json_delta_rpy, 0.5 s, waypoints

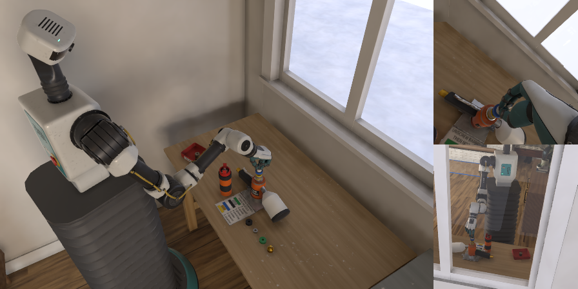R 549 -285 208, 0 0 -100, 97 -23 0, 0, tips 16 40 123, 23 55 125, 6 55 124, -10 42 57, -22 41 51. Base. Camera -222 -911 1213, 49 56 -66, 72 -69 -5

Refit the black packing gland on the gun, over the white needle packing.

{"arm": {"position": {"x": -0.1, "y": 0.4, "z": 17.4}, "rotation": {"roll": 0.1, "pitch": 0.0, "yaw": 2.4}, "grip": 0.44, "thumb": {"thumb_x": -1.2, "thumb_y": -22.0, "thumb_z": 1.1}, "index": {"index_x": 0.2, "index_y": 19.8, "index_z": 1.0}, "middle": {"middle_x": 0.0, "middle_y": 20.6, "middle_z": 1.1}, "ring": {"ring_x": 0.1, "ring_y": -2.1, "ring_z": 8.0}, "little": {"little_x": 0.4, "little_y": -1.6, "little_z": 7.3}}, "base": {"forward": 0.0, "left": 0.1, "turn_left": 0.0}}
